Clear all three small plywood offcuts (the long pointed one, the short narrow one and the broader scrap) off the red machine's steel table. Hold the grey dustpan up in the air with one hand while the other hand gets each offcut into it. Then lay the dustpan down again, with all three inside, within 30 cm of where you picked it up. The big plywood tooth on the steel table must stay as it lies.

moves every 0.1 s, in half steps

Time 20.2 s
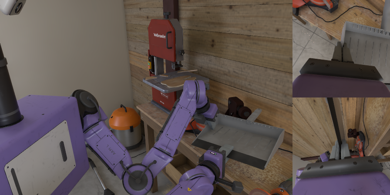C521 R560620425566499575501600500008e469602323 L555620464539584538575495434007e483626401

L500500500500500500523
hold
hold
hold
L499498498
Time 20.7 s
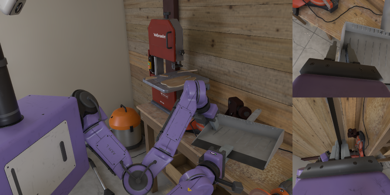C521 R560620425566499575500600501008e469602323 L555620464539584539575495434030e483626401

L499480498500502500500
L500458500500506497500
L503430500501514494500
L506412501501524494500e543448493
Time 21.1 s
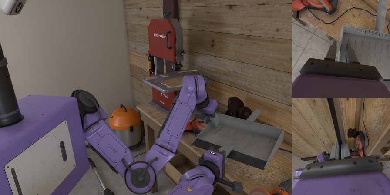C521 R560620425566499575500600501008e469602323 L555614464542583537572495431030e486623400

R497496500 L510426502501532492500
R496496501502498499500 L514454504502536490500
R497494503500496500500 L516482507501538489500
R497494503500494500500 L513492507501538489500
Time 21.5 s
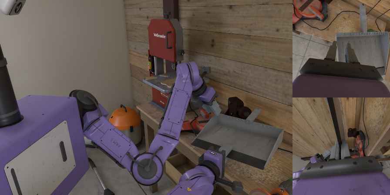C521 R560620425565500576500600501008e469601322 L558604465553580528556492417030e491617400

R495492504500492500500 L509494508500536487500
R493492503502492499500 L506494508500536487500e511498517
R493490503502492499500 L505494509501534489500
R494490505502492499500 L503494510501534489500
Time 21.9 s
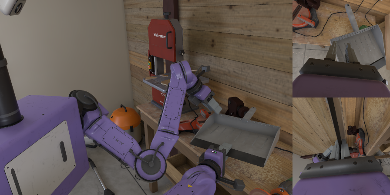C521 R559619426561500579500600500008e470597322 L559603466564576514535488407030e493616403

R495488507502490499500 L503494510501534489500
R497488505502490499500 L502492512500534490500
R495490504502492499500 L502492512501534489500
R495490504502492499500 L502492512501534489500
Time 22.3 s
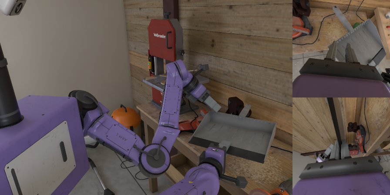C521 R558617427556500583500600500008e471592323 L560602468570571500513487402030e496614407

R495492504502492499500 L502494512501534489500
R497490505502492499500 L502494512501534489500e522476524
R497492505502494499500 L503496510501536489500e527462517
R497492505502494499500 L505496509501538489500e528454516
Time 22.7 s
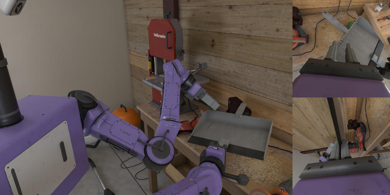C521 R557616428552500586500600500008e472589325 L561601471573566485491488401030e500610411

L506498508502540490500e529452523
R498494501 L509498508504540489500e529444523
R498498501502498499500 L509498508503538487500e531426516
L511498507501536489500e530406509
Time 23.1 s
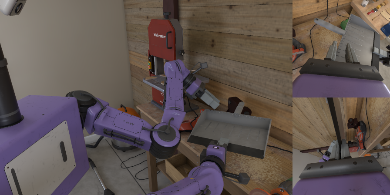C521 R557615428550500586500600500008e472588326 L562601472572562468466490406030e505600415

L510498502501532492500e525408508
L507498499503524495500e516424507
L503498500503514497500
L500498500502506499500
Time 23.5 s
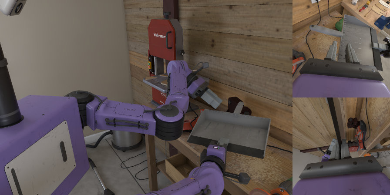C521 R557615428550500587500600500008e472588326 L564601473569558457451493413030e509586416

hold
hold
hold
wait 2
L496498498
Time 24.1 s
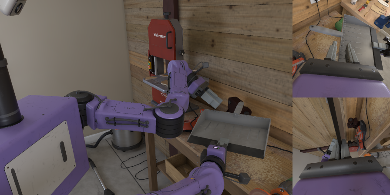C521 R557615428550500587500600500008e472588326 L564601473568559456450493413030e509585416

hold
hold
hold
L500500500
hold
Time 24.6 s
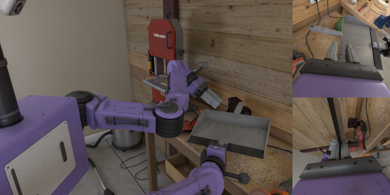C521 R557615428550500587500600500008e472588326 L564601473568559456451493413030e509584416

L502506499
L503522495e497516493
L508542491e494522487
L513558487e495512484
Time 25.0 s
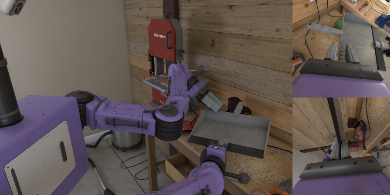C521 R557615428550500587500600500008e472588326 L565606472568559456450493413030e509587415

L513562487e496500483
L513554487e497492484
L508540491
L503522495
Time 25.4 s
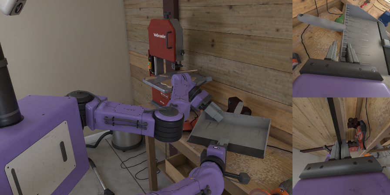C521 R557615428550500587500600500008e472588326 L567615470568558456450493413030e508587413

hold
hold
L498498501500500500470
hold
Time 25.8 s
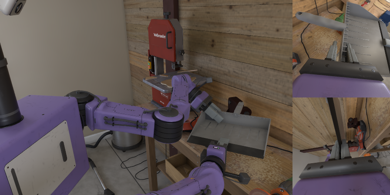C521 R557615428550500587500600500008e472588326 L567615470568558456450493413012e508587413

hold
L499498498
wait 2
R497498500500500500538
hold
